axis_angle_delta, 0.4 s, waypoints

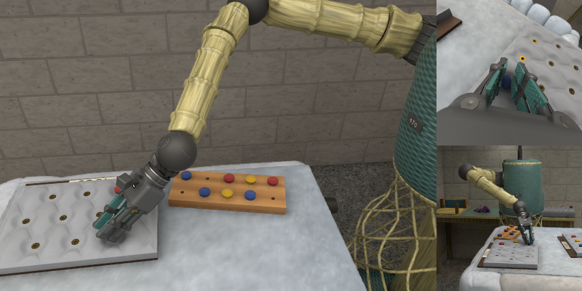R 944 146 65, 70 30 -65, 39 -92 -1, 19. Camera 750 689 681, -7 -80 -60, -100 9 0

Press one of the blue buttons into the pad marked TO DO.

position: 0.0 0.0 -0.8; rotation: -0.59 -0.57 -0.57 0.9; gripper: 0.0
